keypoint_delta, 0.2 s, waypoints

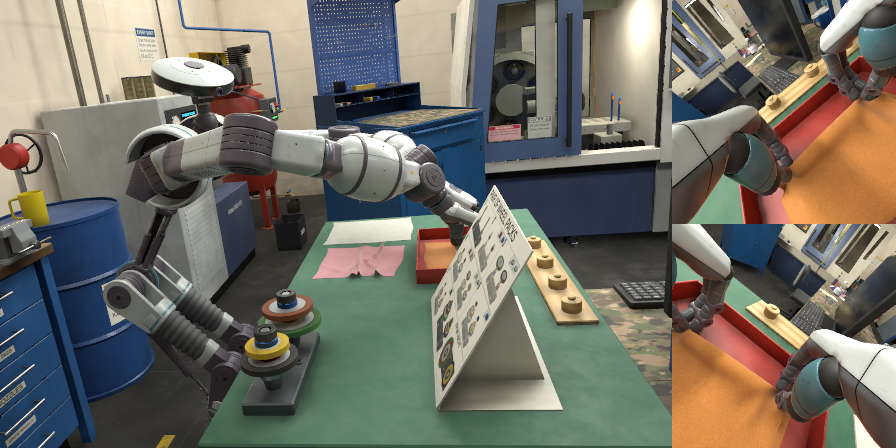R 296 516 1326, 0 100 0, 100 0 0, 0, tips 22 51 151, 30 70 154, 6 69 153. L 312 516 1515, 0 100 0, -94 0 33, 0, tips 22 -53 151, 30 -70 155, 6 -68 153. Base. Camera 546, -3 28 96, 99 11 0

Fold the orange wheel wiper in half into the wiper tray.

R500500500481500500519500500t500487502i500508501m500509502 L500500500483501506517501494t499515502i500492500m500489502 B500500500
